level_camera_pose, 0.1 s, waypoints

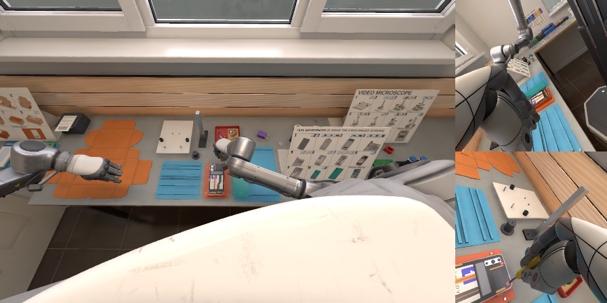R -26 714 380, -1 100 1, -65 -1 76, 4, tips 17 42 133, 25 61 135, 7 63 134, -11 36 73. L -408 595 219, 30 95 0, -95 30 0, 0, tips 23 -48 87, 19 -50 134, 6 -47 80, -11 -44 71. Base. Head -18 60. Camera 835, 0 87 50, 100 0 0
R494678345499600501435499576004t500500500i500500500m500500500r500500500 L398649305530595500405530500000t500500500i500500500m500500500r500500500 B500500500 E500500

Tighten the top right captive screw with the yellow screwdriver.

R494678345498600499400498499000t504519492i499491497m499490495r500501499 L398649305530595500405530501000i499499500 E501500
